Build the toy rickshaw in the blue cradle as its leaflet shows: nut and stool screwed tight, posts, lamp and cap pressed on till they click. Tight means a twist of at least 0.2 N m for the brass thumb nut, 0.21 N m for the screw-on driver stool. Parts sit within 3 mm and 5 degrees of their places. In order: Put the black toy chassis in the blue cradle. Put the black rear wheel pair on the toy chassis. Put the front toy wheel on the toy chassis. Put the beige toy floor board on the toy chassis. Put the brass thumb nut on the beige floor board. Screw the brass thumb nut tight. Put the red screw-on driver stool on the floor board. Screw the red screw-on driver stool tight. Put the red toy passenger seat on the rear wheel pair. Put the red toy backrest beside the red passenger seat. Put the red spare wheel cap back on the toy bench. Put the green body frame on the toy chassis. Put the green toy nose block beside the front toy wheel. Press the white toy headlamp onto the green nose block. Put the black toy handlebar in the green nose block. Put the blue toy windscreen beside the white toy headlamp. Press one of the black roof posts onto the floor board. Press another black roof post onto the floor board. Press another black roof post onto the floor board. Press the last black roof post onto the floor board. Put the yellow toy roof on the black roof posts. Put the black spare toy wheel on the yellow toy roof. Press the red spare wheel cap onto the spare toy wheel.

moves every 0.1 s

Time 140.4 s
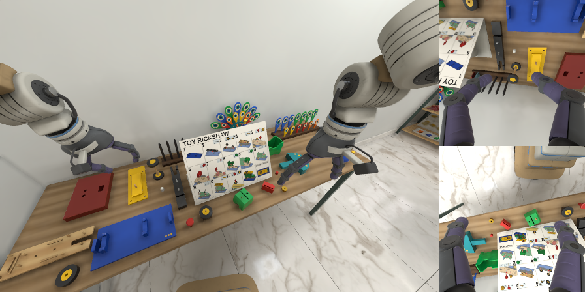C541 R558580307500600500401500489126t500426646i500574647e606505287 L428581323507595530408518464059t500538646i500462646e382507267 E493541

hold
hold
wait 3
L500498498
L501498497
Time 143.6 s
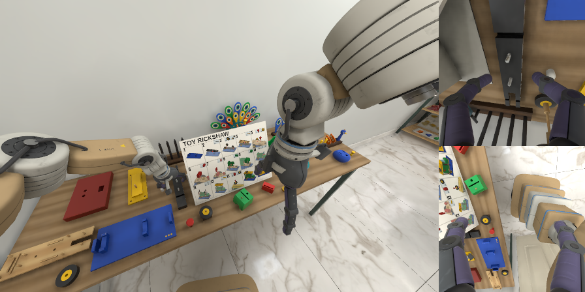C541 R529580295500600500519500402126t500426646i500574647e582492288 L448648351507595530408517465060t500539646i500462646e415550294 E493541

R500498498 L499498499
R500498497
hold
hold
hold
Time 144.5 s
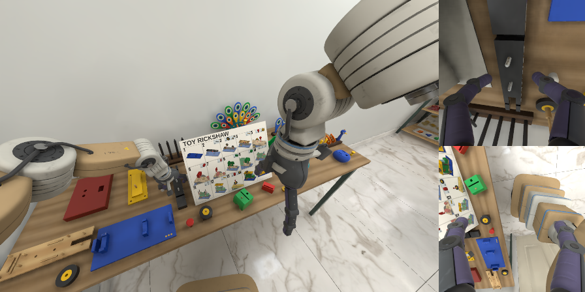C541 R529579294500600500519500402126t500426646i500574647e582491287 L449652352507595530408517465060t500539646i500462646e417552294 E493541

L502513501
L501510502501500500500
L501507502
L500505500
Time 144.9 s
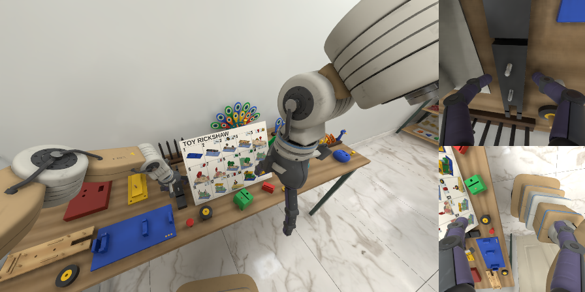C541 R529579294500600500519500402126t500426646i500574647e582491287 L449656353507595530408518465060t500539646i500462646e420557293 E493541

L500502500
hold
hold
Lt500495500i500505500
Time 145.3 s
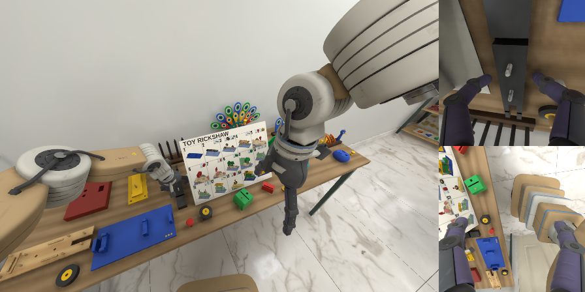C541 R529579295500600500519500402126t500426646i500574647e582492288 L449656353506595530408517465060t500539646i500462646e421557294 E493541

hold
Li500505500
Lt500495500i500505500
Li500505500
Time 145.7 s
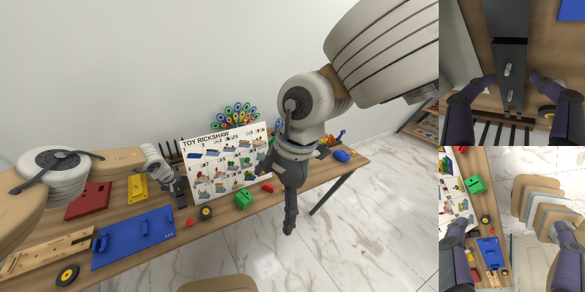C541 R529579295500600500519500402126t500426646i500574647e582491288 L449656354506595530408517465050t500534645i500468647e421557294 E493541

Li500505500
Lt500496501i500505500
Li500505500
Lt500496500i500505500
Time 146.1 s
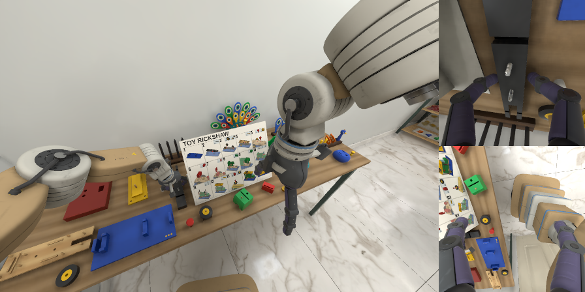C541 R529579295500600500519500402126t500426646i500574647e582491288 L449656354506595530408517465042t500531646i500473647e421557293 E493541

Lt500495500i500499500
Lt500495500i500498500
Lt500501500i500501500
Lt500488497i500521494
Lt500475491i500539483
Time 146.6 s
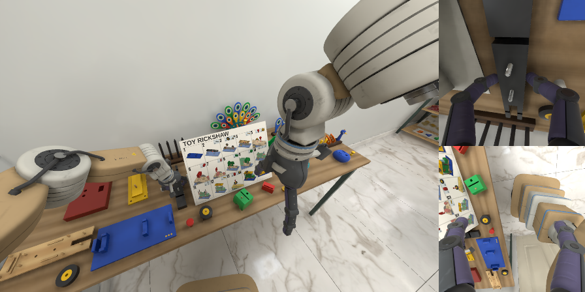C541 R529579294500600500519500402126t500426646i500574647e582491288 L449657354506595530408517465037t500528646i500475647e421557293 E493541

L500500498t500465484i500548471
L500500498i500546472
Lt500465484i500547472
hold
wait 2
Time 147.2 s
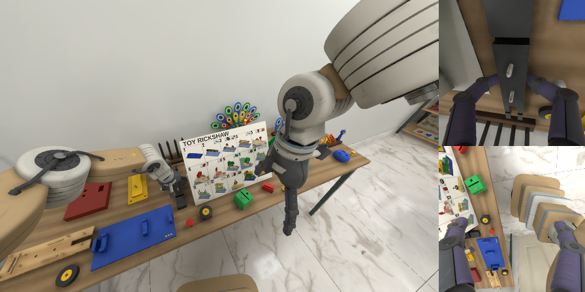C541 R529579294500600500519500402126t500426646i500574647e582491288 L449657353506595530408517465033t500527645i500477646e421558293 E493541

L500494498
L500488498
L500476498t500468486i500544475
L499466497500501500500t500474490i500537482
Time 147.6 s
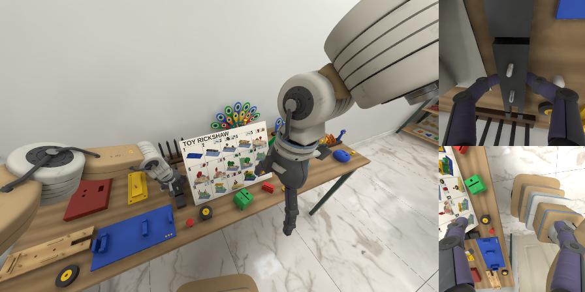C541 R529579294500600500519500402126t500426646i500574647e582491287 L449652353507595530408517465033t500527645i500477646e419554293 E493541

L496462492499508501500t500480493i500529488
L490465486497516502500t500479493i500531487
L484478477495527503500t500475491i500535484
L479488470495537504500t500471489i500540480
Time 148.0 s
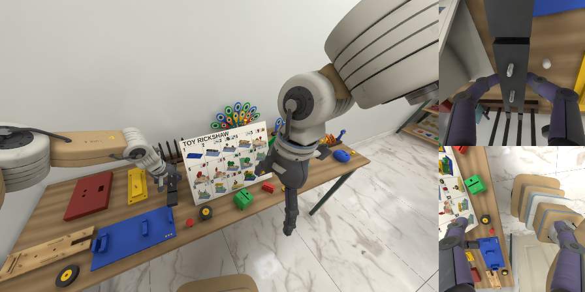C541 R529579294500600500519500402126t500426646i500574647e582491287 L446640348510596526402514485034t500527645i500477646e410543293 E493541

L476496465495543503500t500468486i500543476
L476498465495544501500t500465484i500547472e470496489
L476499464496546499500e469501487
L476499464498546498500t500466484e471502484
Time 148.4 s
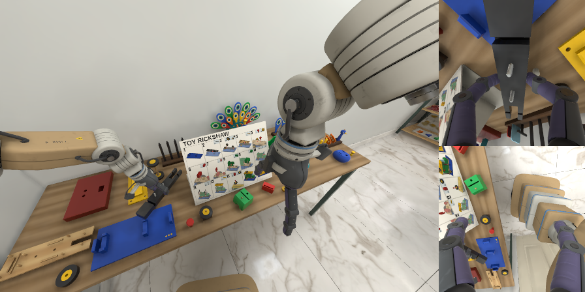C541 R529579294500600500519500402126t500426646i500574647e582491288 L436639334520597511411513544033t500526645i500477646e396540288 E493541

L476499464499545496500e473503485
L475499463500543495500e474503483
L474501461501535495500e473502481
L473504457501526496500e470506476
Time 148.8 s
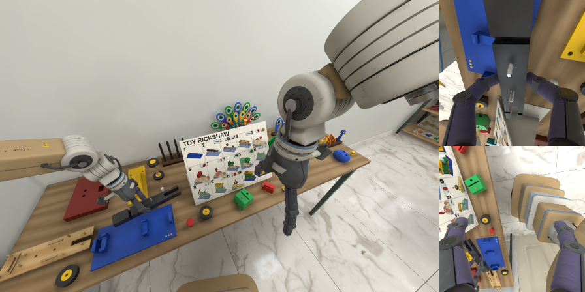C541 R529579294500600500519500402126t500426646i500574647e582491287 L426640319528596497451517586033t500526645i500477646e384540280 E493541

L473506458500515497500e471508473
L476509462500507499500e475509475
L484509473
L492508485
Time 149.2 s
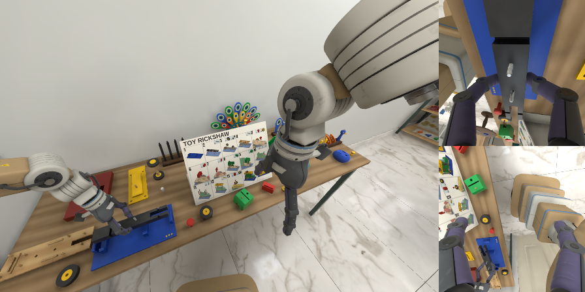C541 R529579294500600500519500402126t500426646i500574647e583491288 L416644305530595494464517592033t500526645i500477646e373543270 E493541

L497504494
hold
hold
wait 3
L502498500
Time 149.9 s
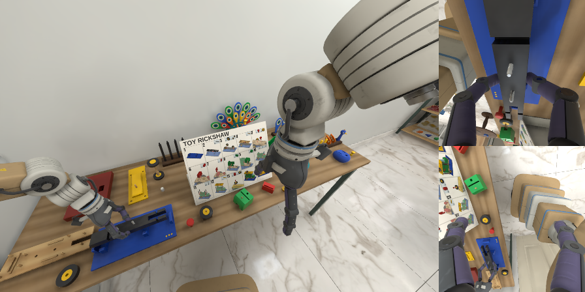C541 R529579295500600500519500402126t500426646i500574647e583491288 L415645303530595494464517592033t500526645i500477646e373544269 E493541

hold
hold
hold
L502499498
L503501497501500501500
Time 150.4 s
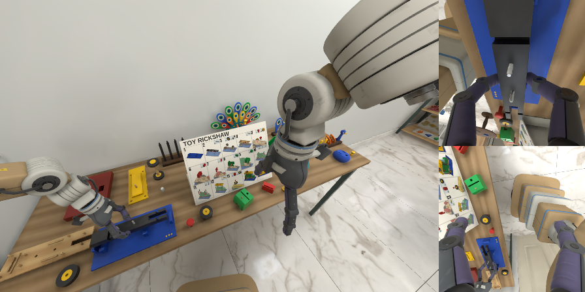C541 R529579294500600500519500402126t500426646i500574647e583491288 L415645304530595494464517592033t500526645i500477646e373544269 E493541

L504502496502500501500
L504501496502500501500
L503500496
hold
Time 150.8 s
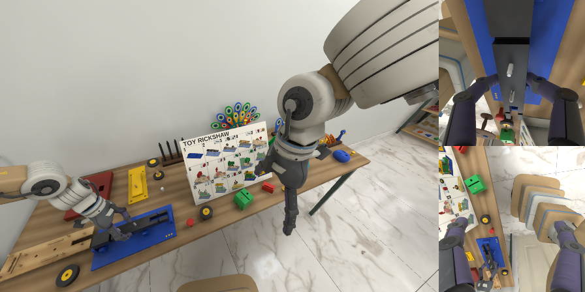C541 R529579295500600500519500402126t500426646i500574647e583491288 L417647303529596496464515592033t500526645i500477646e372545269 E493541

hold
hold
L500498500501501500500
L500498500502501501500
hold
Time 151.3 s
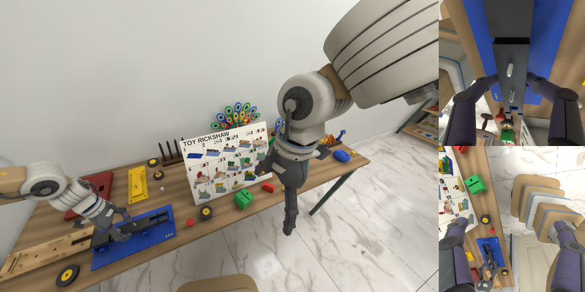C541 R529579295500600500519500402126t500426646i500574647e583491288 L416647303529596497465514593033t500526645i500477646e372545269 E493541

hold
hold
L501499499
L501500499
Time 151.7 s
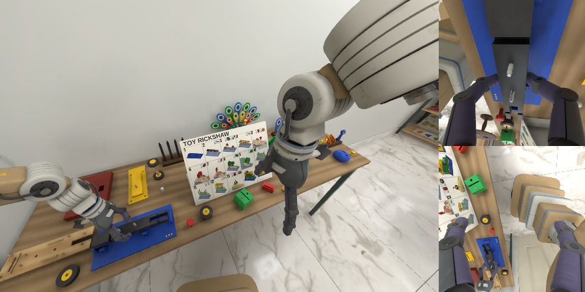C541 R529579295500600500519500402126t500426646i500574647e582491288 L416647303528596497465513593033t500526645i500477646e372545268 E493541

L501502499
L500502499
L501503499
L501503499
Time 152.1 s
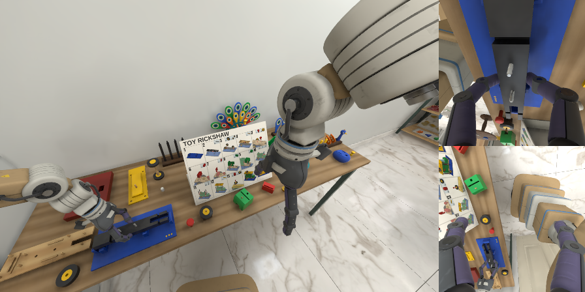C541 R529579295500600500519500402126t500426646i500574647e583491288 L416649303528596497465513593033t500526645i500477646e372546269 E493541

L501503499
L501502499
L501502499
hold
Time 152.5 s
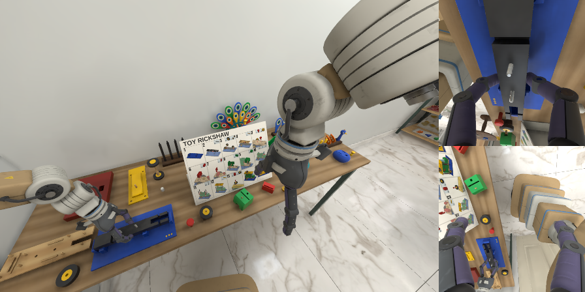C541 R529579295500600500519500402126t500426646i500574647e582491288 L416650303528596497465513593033t500526645i500477646e373547269 E493541

L501500499
hold
hold
L501498499
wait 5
L501499499t500482494i500527490
Lt500499500i500501500
Lt500502500i500498500
Lt500504500i500496500
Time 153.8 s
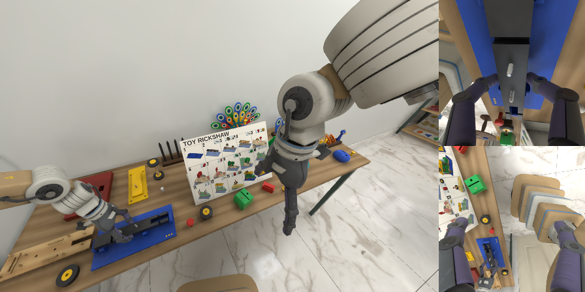C541 R529579295500600500519500402126t500426646i500574647e582491288 L416650303528596497465513593037t500528645i500475647e373547269 E493541

Lt500510500i500488500
Lt500513500i500486500
Lt500507500i500490500
Li500496500
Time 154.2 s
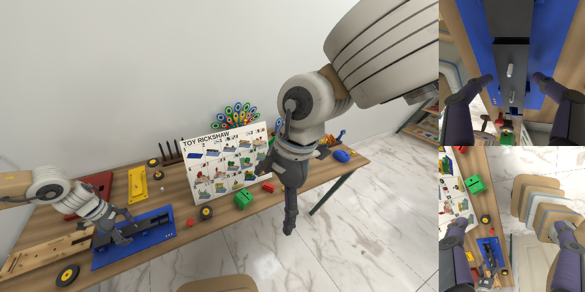C541 R529579295500600500519500402126t500426646i500574647e582491288 L416650303528596497465513593061t500540645i500463647e373547269 E493541

Lt500499501
hold
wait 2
L501496499
L501491499
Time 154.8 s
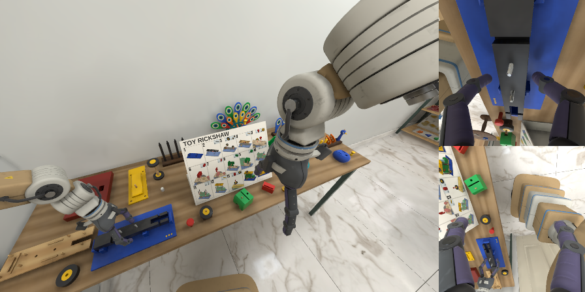C541 R529579295500600500519500402126t500426646i500574647e582491288 L416650303528596497465513593060t500539646i500462647e373547269 E493541

L501484500
L501477501
L502474508
L504474518
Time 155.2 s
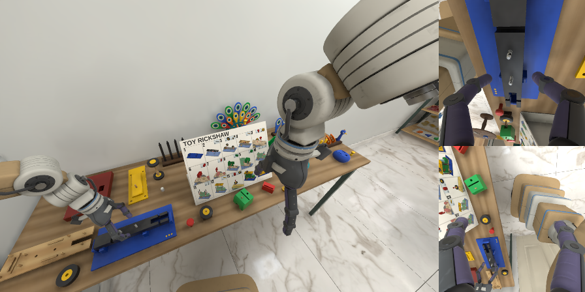C541 R529579295500600500519500402126t500426646i500574647e583491288 L417641305528596497465513593060t500539646i500462647e372543268 E493541

L506477530501501501500
L508481540504504503500
L509485543509509508500t500501500i500499500
L509489541516515515500
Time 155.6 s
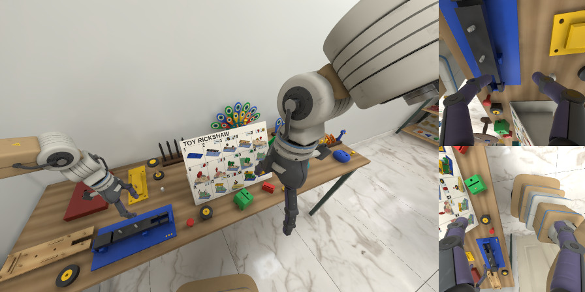C541 R529579295500600500519500402126t500426646i500574647e582491288 L419634321521598503472503596061t500539646i500462647e379539276 E493541

L509493535521520521500t500502500i500498500e528486522
L509494532523523526500i500498500e532488523
L508495531522524530500t500503500i500497500e537494524
L508496530520524532500e543504526
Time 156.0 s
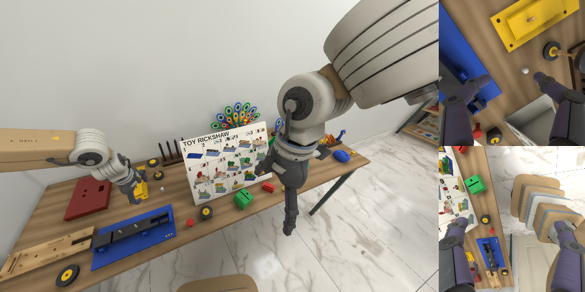C541 R529579294500600500519500402126t500426646i500574647e582491288 L422633336491595531510470595065t500542646i500459646e391534285 E493541

L508498530518524534500t500503500i500497500e548512525
L508498530517523536500e551522523
L508498530515521539500t500502500i500497500e561528520
L508498531513519541500e569533515
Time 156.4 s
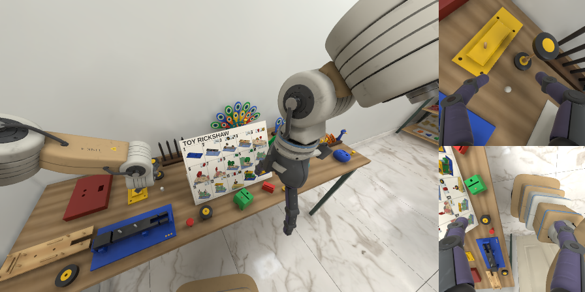C541 R529579294500600500519500402126t500426646i500574647e582492287 L424632349463573557554467577071t500544646i500457647e412541293 E493541

L509497532511517541500t500502500i500497500e568539507
L508498530509514540500i500498500e558551497
L506498524507511535500t500502500e543550491
L503499515505507527500e530540489
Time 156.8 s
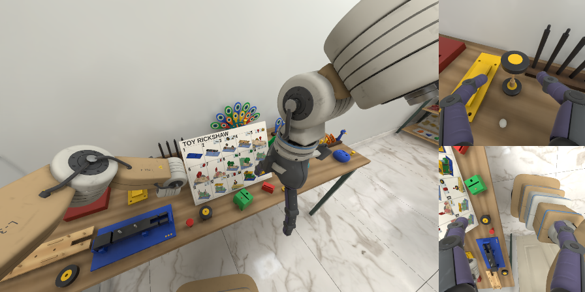C541 R529579294500600500519500402126t500426646i500574647e582491287 L426631362445542572578494563074t500546646i500455647e434557293 E493541

L501499508504504516500e517525492
hold
L499499499501501503500
hold
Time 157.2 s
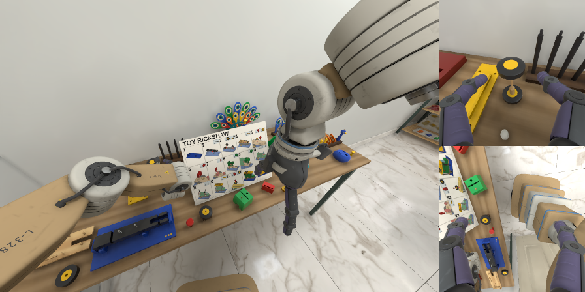C541 R529579294500600500519500402126t500426646i500574647e582491287 L427630363443534574579500561075t500546646i500455647e439563291 E493541

hold
L496500502
L492502506
L489503510e491505499
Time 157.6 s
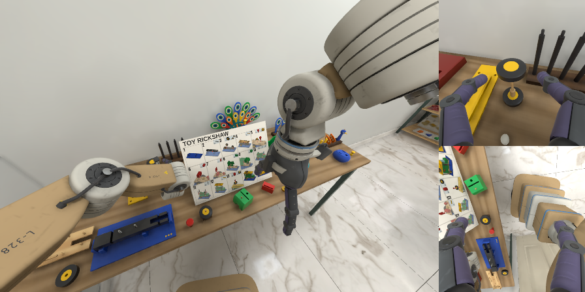C541 R529579294500600500519500402126t500426646i500574647e582491287 L425631365443534574579501561075t500546646i500455647e438564291 E493541

L487504511e488507499
L487504511e491506499
L490504509e495505499
L494502506e496506498
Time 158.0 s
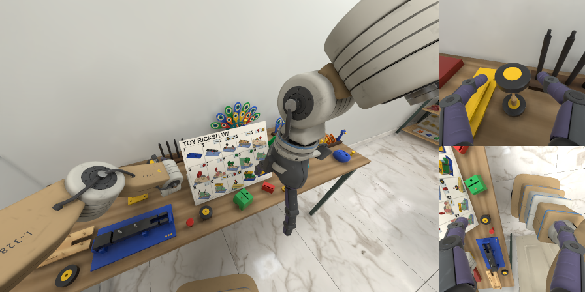C541 R529579294500600500519500402126t500426646i500574647e582491287 L421634370442534574579501561075t500546646i500455647e435566291 E493541

L496501504e496504499
hold
hold
L499498498501500500500
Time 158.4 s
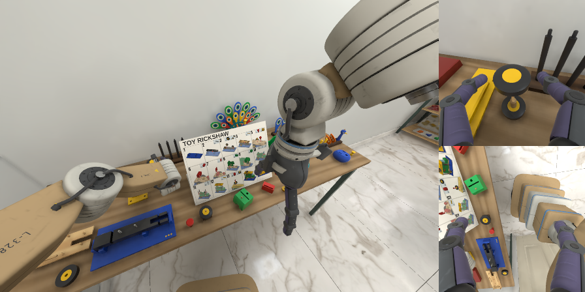C541 R529579294500600500519500402126t500426646i500574647e582491287 L420634371443534575579500561075t500546646i500455647e434567291 E493541

L499498498
hold
Lt500495500i500505500
hold
Li500505500
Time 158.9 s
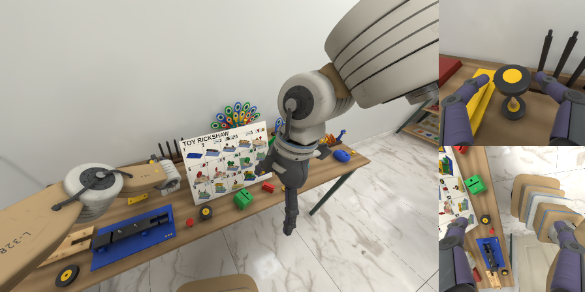C541 R529579294500600500519500402126t500426646i500574647e582491287 L420634371443534575579500561067t500542646i500458647e434567291 E493541

Lt500496500i500505500
Lt500495500i500505500
Li500505500
Lt500495500i500505500
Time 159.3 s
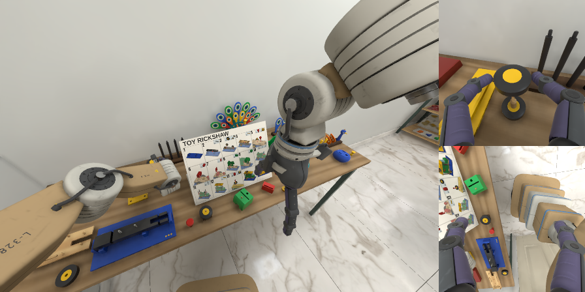C541 R529579294500600500519500402126t500426646i500574647e582491287 L420634371443534575579500561057t500537646i500464647e434567291 E493541

Lt500495500i500505500
Lt500495500i500505500
Lt500499500i500501500
Lt500486496i500520495
Lt500473491i500539485
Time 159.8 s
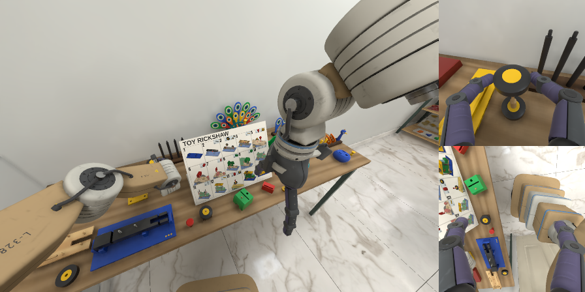C541 R529579294500600500519500402126t500426646i500574647e582491287 L420634371443534575579500561050t500533646i500467646e434567291 E493541

Lt500464485i500550475
Le496502499
Lt500465486i500551475
hold
